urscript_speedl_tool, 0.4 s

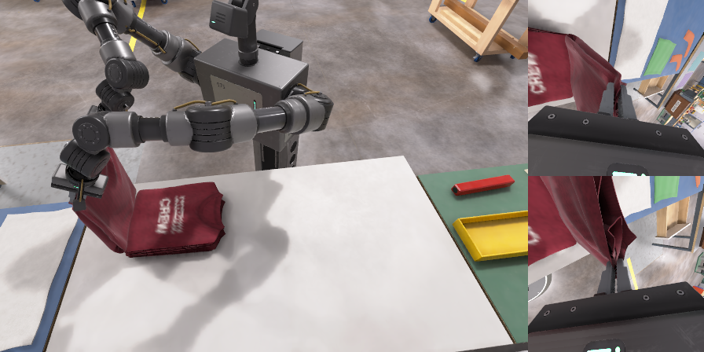R -546 613 638, -57 82 1, -82 -57 -5, 5. L -536 612 409, -58 82 0, -82 -58 -5, 9. Base. Camera 956, -2 79 62, 100 3 0

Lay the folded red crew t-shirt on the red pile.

speedl(in_tool([-0.001, -0.039, 0.004, 0.00, 0.00, 0.00]), a=5) # right
rq_move(246) # right
speedl(in_tool([-0.003, -0.040, 0.002, 0.00, 0.00, 0.00]), a=5) # left
rq_move(243) # left
set_base([0.000, 0.000, 0.000])
